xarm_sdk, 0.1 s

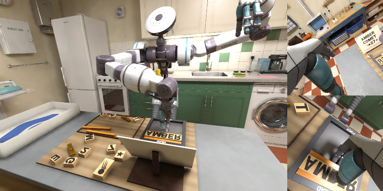R 660 114 867, 41 -1 -91, -91 1 -41, 29, tips 21 34 153, 30 83 155, 5 83 154. L 534 450 1346, 0 0 -100, -100 0 0, 119, tips 21 14 152, 30 -130 154, 6 -130 154. Base. Camera 1287 231 1288, -90 -31 -32, -31 95 -5
right.set_servo_cartesian([659.6, 114.1, 866.7, -155.6, -0.5, -90.6])
right.set_gripper_position(207)
right.move_thumb(21.2, 33.9, 152.9)
right.move_index(30.0, 82.9, 154.5)
right.move_middle(5.3, 83.5, 154.3)
left.set_servo_cartesian([534.3, 450.3, 1346.3, 179.8, 0.1, -90.0])
left.set_gripper_position(850)
left.move_thumb(21.4, 13.5, 151.9)
left.move_index(29.9, -129.6, 153.6)
left.move_middle(5.7, -130.1, 154.5)
base.move(0.0, 0.0, 0.0)

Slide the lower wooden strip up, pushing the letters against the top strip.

right.set_servo_cartesian([651.5, 113.7, 864.7, -155.3, -0.5, -90.7])
right.set_gripper_position(200)
right.move_thumb(21.4, 33.8, 153.0)
right.move_index(30.0, 82.1, 154.4)
right.move_middle(5.1, 82.0, 153.8)
left.set_servo_cartesian([534.8, 450.4, 1346.4, 179.8, 0.1, -90.0])
